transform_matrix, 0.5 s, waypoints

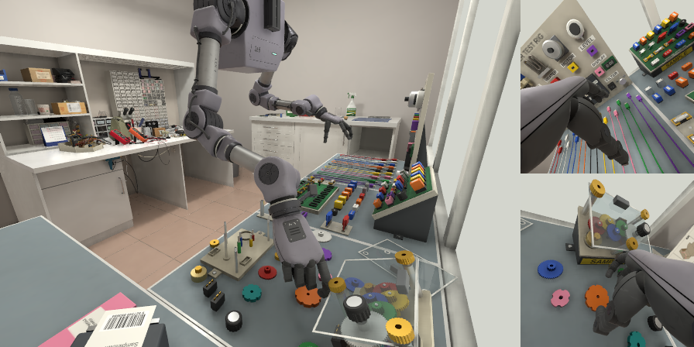R 457 -474 40, 6 7 -100, 75 -66 0, 36, tips 15 12 113, 24 82 115, 5 43 74, -11 40 66, -27 37 60. L 289 320 189, 24 0 -97, -97 0 -24, 96, tips 15 12 123, 26 -105 124, 5 -106 125, -16 -106 122, -40 -102 103. Base. Camera 578 -838 391, -51 80 -31, 85 53 -1
right matrix: 0.653 0.755 0.056 0.457 0.752 -0.656 0.067 -0.474 0.088 -0.002 -0.996 0.040; gripper: 0.036; thumb: 0.015 0.012 0.113; index: 0.024 0.082 0.115; middle: 0.005 0.043 0.074; ring: -0.011 0.040 0.066; little: -0.027 0.037 0.060
left matrix: -0.004 -0.971 0.240 0.289 -1.000 0.004 0.001 0.320 -0.002 -0.240 -0.971 0.189; gripper: 0.096; thumb: 0.015 0.012 0.123; index: 0.026 -0.105 0.124; middle: 0.005 -0.106 0.125; ring: -0.016 -0.106 0.122; little: -0.040 -0.102 0.103
base: 0.000 0.000 0.000

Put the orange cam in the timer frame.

right matrix: 0.654 0.755 0.055 0.456 0.751 -0.656 0.068 -0.474 0.088 -0.004 -0.996 -0.004; thumb: 0.015 0.013 0.112; index: 0.024 0.081 0.114; middle: 0.005 0.043 0.075
left matrix: -0.004 -0.971 0.240 0.290 -1.000 0.004 0.001 0.320 -0.002 -0.240 -0.971 0.189
